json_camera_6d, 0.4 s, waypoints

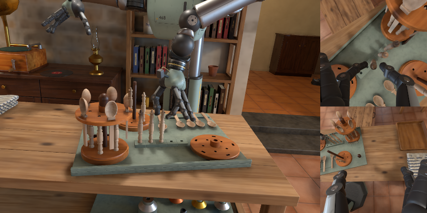R -373 -316 1056, -3 97 -26, -100 -4 -2, 126, tips 0 -76 145, 23 103 129, 0 74 147, -23 103 129. L 11 20 848, -27 96 3, -78 -24 58, 27, tips 0 23 145, 23 -103 129, 0 -21 147, -23 -101 131. Base. Camera 451, 6 -93 -35
{"right": {"position": [-0.373, -0.316, 1.056], "rotation": [0.031, -0.254, -0.967, -0.999, -0.036, -0.023], "gripper": 0.126, "thumb": [0.000, -0.076, 0.145], "index": [0.023, 0.103, 0.129], "middle": [0.000, 0.074, 0.147], "ring": [-0.023, 0.103, 0.129]}, "left": {"position": [0.011, 0.020, 0.848], "rotation": [-0.567, -0.136, -0.812, -0.777, -0.240, 0.582], "gripper": 0.027, "thumb": [0.000, 0.023, 0.145], "index": [0.023, -0.103, 0.129], "middle": [0.000, -0.021, 0.147], "ring": [-0.023, -0.101, 0.131]}, "base": [0.000, 0.000, 0.000]}

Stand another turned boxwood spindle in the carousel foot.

{"right": {"position": [-0.373, -0.317, 1.056], "rotation": [0.026, -0.256, -0.966, -0.999, -0.029, -0.019], "gripper": 0.126, "thumb": [0.000, -0.075, 0.145], "index": [0.023, 0.102, 0.129], "middle": [0.000, 0.074, 0.147], "ring": [-0.023, 0.102, 0.129]}, "left": {"position": [0.010, 0.023, 0.849], "rotation": [-0.560, -0.134, -0.818, -0.784, -0.235, 0.575], "gripper": 0.022, "thumb": [0.000, 0.020, 0.145], "index": [0.023, -0.103, 0.129], "middle": [0.000, -0.017, 0.147], "ring": [-0.023, -0.103, 0.129]}, "base": [0.000, 0.000, 0.000]}
